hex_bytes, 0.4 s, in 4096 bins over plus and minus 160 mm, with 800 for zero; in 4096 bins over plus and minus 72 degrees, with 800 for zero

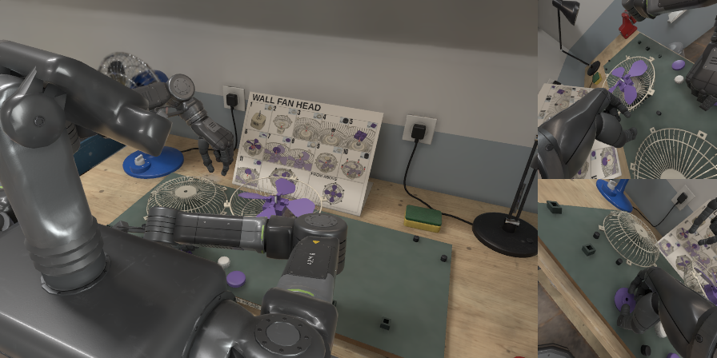R -215 688 692, 0 100 3, 7 -3 100, 12, tips 17 29 106, 17 67 107, 6 44 74, -10 40 66, -21 39 59. L -139 542 867, 0 100 -1, -91 1 42, 11, tips 15 -28 124, 15 -66 126, 6 -44 74, -10 -40 66, -22 -39 59. Base. Camera 714, 0 55 83, 100 1 0

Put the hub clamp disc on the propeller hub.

800800800800800800EEF7FE80D7F78087D87FF800800800800800800800800800800800800800800800E1C800800800800800800800800800800800800800800800800800800
